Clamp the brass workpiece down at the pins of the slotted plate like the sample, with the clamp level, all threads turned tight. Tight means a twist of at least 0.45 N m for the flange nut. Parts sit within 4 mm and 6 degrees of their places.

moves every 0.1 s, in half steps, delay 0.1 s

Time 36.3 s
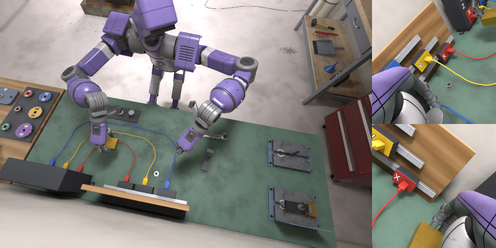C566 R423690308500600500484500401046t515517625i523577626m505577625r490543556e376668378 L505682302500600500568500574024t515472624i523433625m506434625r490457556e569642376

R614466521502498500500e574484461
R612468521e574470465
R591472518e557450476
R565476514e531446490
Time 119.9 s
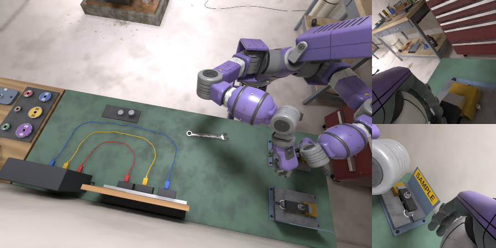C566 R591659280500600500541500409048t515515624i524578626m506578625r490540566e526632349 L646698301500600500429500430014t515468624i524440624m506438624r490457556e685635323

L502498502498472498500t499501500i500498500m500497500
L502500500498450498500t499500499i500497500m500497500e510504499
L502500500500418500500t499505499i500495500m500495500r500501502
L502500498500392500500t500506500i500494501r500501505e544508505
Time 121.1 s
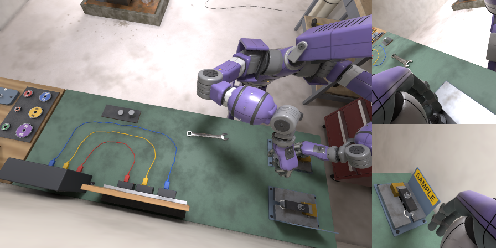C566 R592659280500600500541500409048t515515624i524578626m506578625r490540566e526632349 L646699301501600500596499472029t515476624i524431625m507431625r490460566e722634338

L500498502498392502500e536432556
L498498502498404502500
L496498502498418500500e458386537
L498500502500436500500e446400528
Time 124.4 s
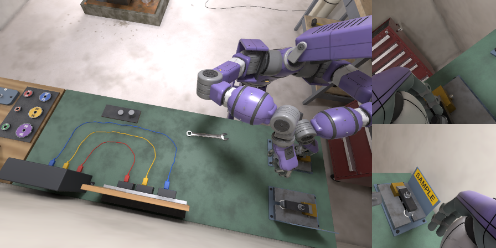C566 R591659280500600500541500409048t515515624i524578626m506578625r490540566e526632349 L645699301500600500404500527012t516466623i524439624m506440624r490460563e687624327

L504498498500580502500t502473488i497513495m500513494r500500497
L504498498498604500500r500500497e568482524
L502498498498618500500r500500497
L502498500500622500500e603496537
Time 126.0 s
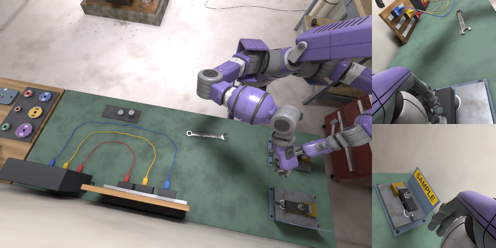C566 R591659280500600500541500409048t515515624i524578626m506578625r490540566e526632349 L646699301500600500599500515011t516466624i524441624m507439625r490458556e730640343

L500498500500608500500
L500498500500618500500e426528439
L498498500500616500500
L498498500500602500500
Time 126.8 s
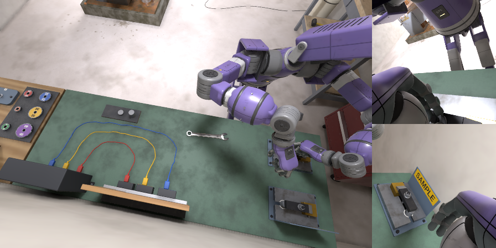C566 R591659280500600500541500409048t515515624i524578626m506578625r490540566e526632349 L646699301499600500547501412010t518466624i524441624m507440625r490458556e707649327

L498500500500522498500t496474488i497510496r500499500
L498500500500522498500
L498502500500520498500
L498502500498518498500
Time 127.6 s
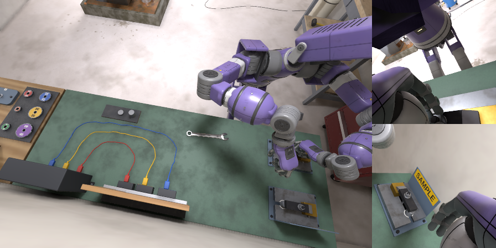C566 R592659280500600500541500409048t515515624i524578626m506578625r490540566e526632349 L646699301500600501523501403010t519465624i524440624m506440624r490457556e701648325

L498502500498514500500e488494497
L498502500498512500500
L498502502498512498500
L498502502500510498500t491474488
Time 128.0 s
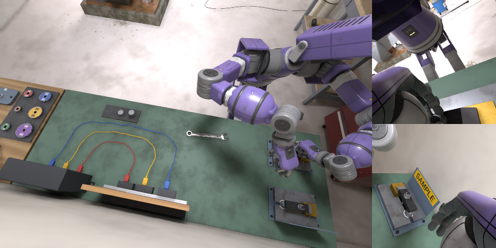C566 R592659280500600500541500409048t515515624i524578626m506578625r490540566e526632349 L646699301499600500517500401010t519465624i524440624m506440624r490457556e699647324

L498502500500510498500
L498502500500508500500
L498502502500506500500
Lt490474488
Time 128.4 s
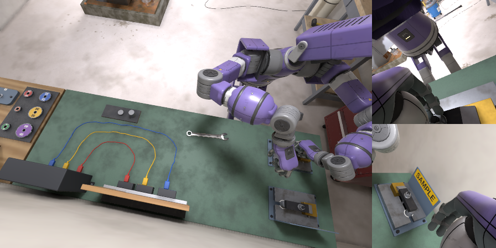C566 R591659280500600500541500409048t515515624i524578626m506578625r490540566e526632349 L646699301499600501512501401010t519465624i524440624m506440624r490457556e698647324

hold
L498502502498502498500
Lt489474487i498510496
hold
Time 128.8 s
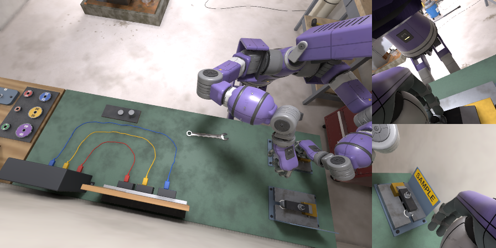C566 R592659280500600500541500409048t515515624i524578626m506578625r490540566e526632349 L646699301500600500511500401011t518466624i524441624m506440624r490457556e698647324

Lt495483494i499507498m500508497
L496500502t498496499i500501500m500502499
L496498502500498500500t500501500i500499500m500499500
L498498500500496500500i500498500m500498500
L498500500500488500500t499501500i500498500m500497500
L500500500500476498500t499501500i500497500m500497500
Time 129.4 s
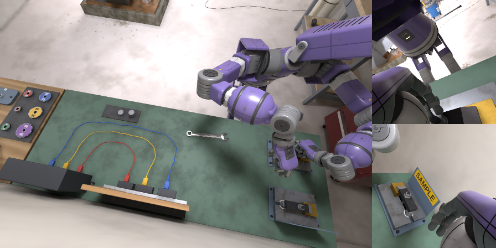C566 R591659280500600500541500409048t515515624i524578626m506578625r490540566e526632349 L645698301499600500513500401015t520468624i524438625m506439625r490457556e698647324

L500500500500460498500t497506500i500494500m500494500r500501502e531498510
L502502500500440500500t496507500r500502506
L502500500500430500500t496506500m500496501r500503507e562498524
L502498500500434500500t498502500i499498501r500502506
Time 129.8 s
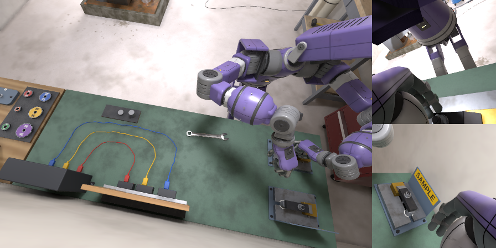C566 R591659280500600500541500409048t515515624i524578626m506578625r490540566e526632349 L645699301500600500550500413028t516475624i524432625m506432625r490459561e707647327

L502500500500448500500r500501504
L500500500500466502500
L500500500500480502500
Lr500500501
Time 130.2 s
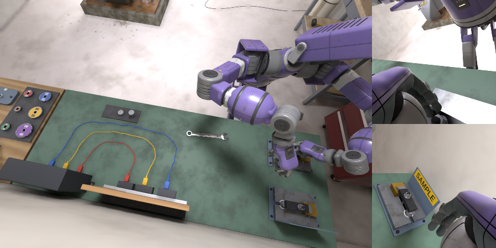C566 R591659280500600500541500409048t515515624i524578626m506578625r490540566e526632349 L646698301500600500571500430029t515476624i523431626m506431625r490460565e714648330

L500500500500498500500
hold
hold
L500502498t500497500i500505500m500504500
L500504496500502500500t500491500i500511500m500510500
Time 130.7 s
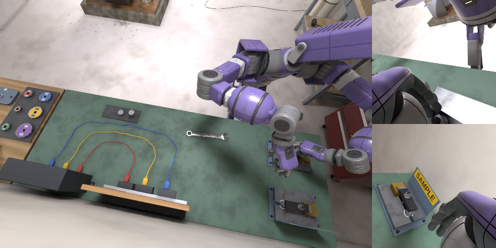C566 R591659280500600500541500409048t515515624i524578626m506578625r490540566e526632349 L646698301500600500573500431028t516475624i523432626m506432626r490460566e714648330

Lt499489500i500511500m500511500
L500502500t499491500m500506499
L502504500498502498500t500501500i500503499m500502499
L502504498500504498500t502487495i498510496m499508496r500500499
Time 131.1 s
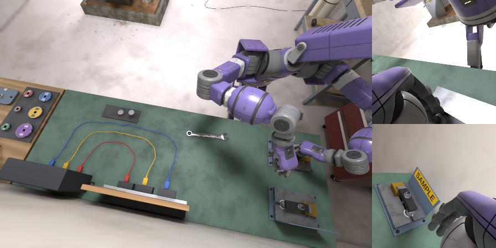C566 R591659280500600500541500409048t515515624i524578626m506578625r490540566e526632349 L645699301500600500572500431015t515468625i524439627m507439626r490460566e714648330

L502504498500508500500t503473489i497517493m499515493r500500497e492494497
L502504498500514500500t505464482i496522491m499520490
L502502500500532500500m499520489r500500497
L504502502500548498500i495522491r500500497
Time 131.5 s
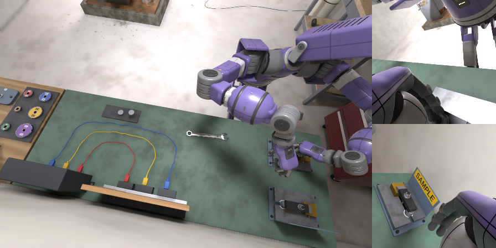C566 R591659280500600500541500409048t515515624i524578626m506578625r490540566e526632349 L645699300499600500563501423012t517467624i525440626m508440626r490460563e710647329

L504502500500556498500r500500497
L500502502500556498500i494525489m503507497r500500497
L498502502500548500500e459496485
L498502504500544500500t500468484r500499497
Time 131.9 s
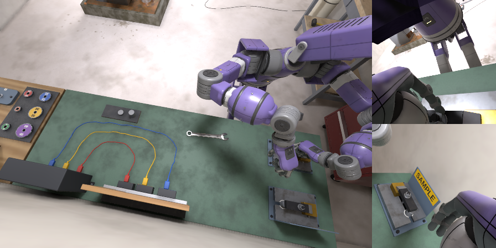C566 R591659280500600500541500409048t515515624i524578626m506578625r490540566e526632349 L645699300499600500531501405004t521464623i530442626m505449622r490460559e702648325

L504502504498538498500t496471486i490519492m500504498
L504502504498536498500t493475489i489517493m500498501
L504502504500532498500t492479491i490515493m501494503r500499499
L504502504500528498500t491482493i493515494m501491505
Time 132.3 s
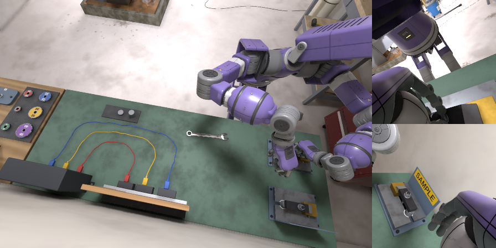C566 R591659280500600500541500409048t515515624i524578626m506578625r490540566e526632349 L645699300500600500507500400004t523464623i527439626m505453620r490459557e696648323

L504502504500524500500t490483493i495516494m501490505r500499499
L504502504500520500500t489482493r500499499e488492497
L504502504500516500500t489481492i495518493
L504502504500512498500t489478490i494522491e494488500
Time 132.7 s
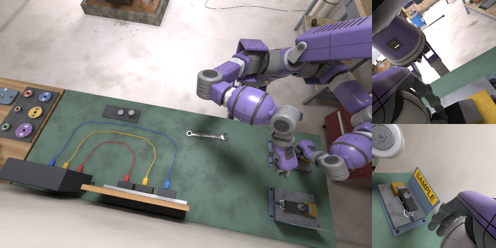C566 R591659280500600500541500409048t515515624i524578626m506578625r490540566e526632349 L645699300500600500494500400004t523464623i526437626m505453620r490457556e694647323

L504502504500508498500t488478490
Lt488476489m501491505
Lt488475488
Lt488474487
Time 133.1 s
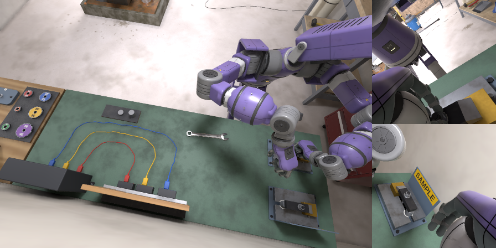C566 R591659280500600500541500409048t515515624i524578626m506578625r490540566e526632349 L645699300500600500491500400004t522464623i523437627m505453620r490457556e693646323

Lt496481492i498518494m501493504
Lt498493498i499506498m500498501
Lt510503501i499500500m500499500
L504500504t509503501i499499500m500498500
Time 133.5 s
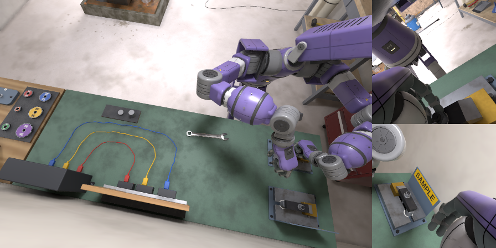C566 R591659280500600500541500409048t515515624i524578626m506578625r490540566e526632349 L645699301500600500491500400006t516466623i524436627m505454620r490457556e693646323

Lt508502500i499498500m500497501
L504496502t505501500i500497500m500495502
L506494502t502504500i500495500m499488503r500501502
L504480502t497511500i500492499m500475504r500501505
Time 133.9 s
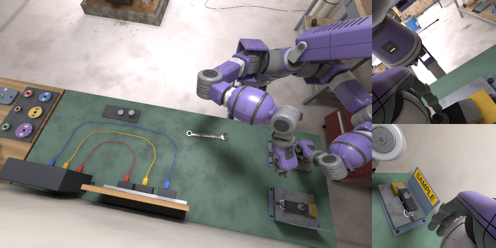C566 R591659280500600500541500409048t515515624i524578626m506578625r490540566e526632349 L645698301500600500490500400012t522469624i524433627m505451620r490458556e693646323

L504466504500498500500t495513501i500492499m501473505r500501506e504472504
L505452508500488500500t495508500i500495499m502473503r500501506
L505446512500480500500m501492501r500501505e519454513
L503448514500472500500t498501500m501501501r500501504
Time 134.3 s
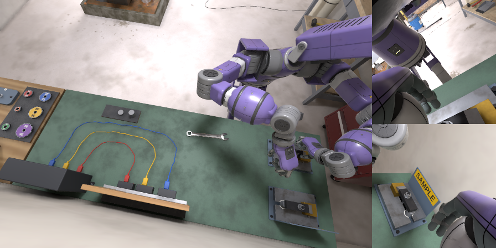C566 R591659280500600500541500409048t515515624i524578626m506578625r490540566e526632349 L646688302500600500500500400042t516480624i524425625m506421625r490460564e695639324

L503456514500470500500
L503468512500476502500m500503500
L503480510500484500500t499500500
L500490504
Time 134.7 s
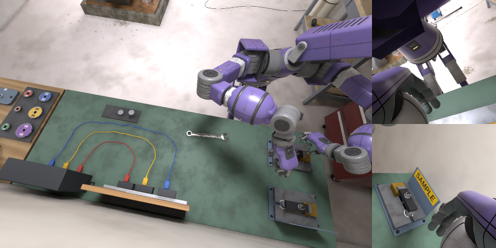C566 R592659280500600500541500409048t515515624i524578626m506578625r490540566e526632349 L646683304500600500515500401041t515481624i524425625m506425625r490460566e700635327

L498496502500496500500
L500500500
hold
hold
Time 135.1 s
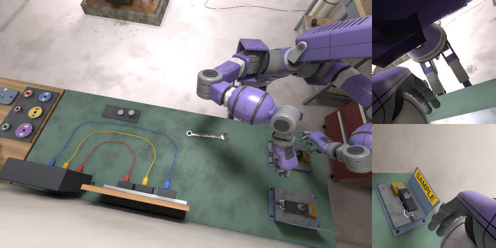C566 R591659280500600500541500409048t515515624i524578626m506578625r490540566e526632349 L646682305500600499516499401041t515481624i524425625m506425625r490460566e701635327

hold
hold
hold
hold
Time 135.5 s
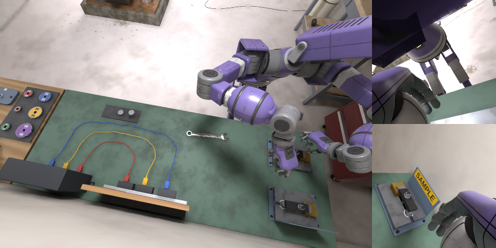C566 R591659280500600500541500409048t515515624i524578626m506578625r490540566e526632349 L646682305500600500516500401041t515481624i524425625m506425625r490460566e701635327

hold
hold
hold
hold
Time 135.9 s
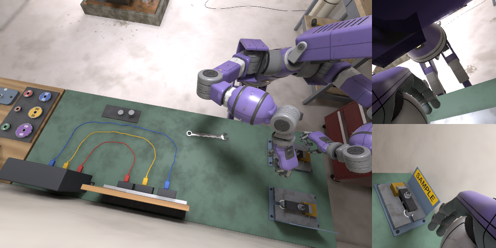C566 R591659280500600500541500409048t515515624i524578626m506578625r490540566e526632349 L646682305500600500516500401041t515481624i524425625m506425625r490460566e701635327

done
